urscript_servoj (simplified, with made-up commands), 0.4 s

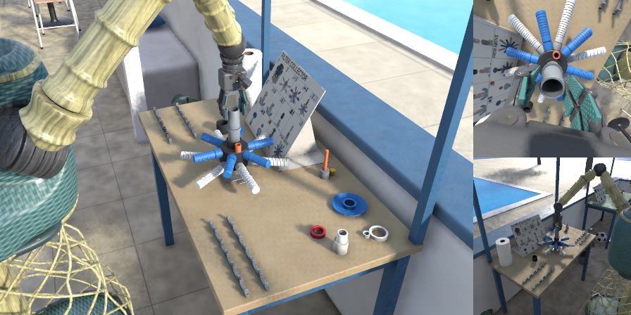R joints 142 15 24 108 -37 -46 -36, 706 -122 1055, 0 0 -100, -97 26 0, 55. Torso joints 672. Base. Camera -61 -1192 1775, 48 67 -57, 80 -60 -2
servoj([2.4798, 0.2561, 0.4244, 1.8897, -0.6450, -0.8005, -0.6230])
rq_move(130)
set_torso([0.672])
set_base([0.000, 0.000, 0.0000])

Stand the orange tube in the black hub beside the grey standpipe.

servoj([2.5096, 0.3015, 0.4434, 1.8271, -0.6329, -0.9067, -0.6727])
rq_move(198)
set_base([0.000, 0.000, -0.0001])
